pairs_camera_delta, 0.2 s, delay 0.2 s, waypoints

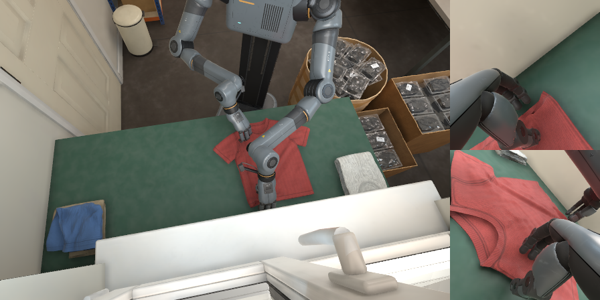R 76 -86 1061, 0 40 92, 60 73 -32, 43, tips 16 17 123, 26 76 124, 6 77 125, -15 77 121. L 145 201 945, -2 38 92, -19 -91 37, 43, tips 17 -17 124, 26 -77 124, 6 -77 125, -15 -78 121. Base. Camera 974, 1 -38 -93

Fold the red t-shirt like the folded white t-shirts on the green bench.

R: position x=+0 y=+4 z=+11 rotation rx=-0.6 ry=+0.6 rz=-0.2 grip=-1 thumb thumb_x=+0 thumb_y=+0 thumb_z=+0 index index_x=+0 index_y=+0 index_z=+0 middle middle_x=+0 middle_y=-1 middle_z=+0 ring ring_x=+0 ring_y=+0 ring_z=+0 | L: position x=+0 y=+5 z=+11 thumb thumb_x=+0 thumb_y=+0 thumb_z=+0 index index_x=+0 index_y=+1 index_z=+0 middle middle_x=+0 middle_y=+0 middle_z=+0 ring ring_x=+0 ring_y=+0 ring_z=+0 | base forward=+0 left=+0 turn_left=+0.1
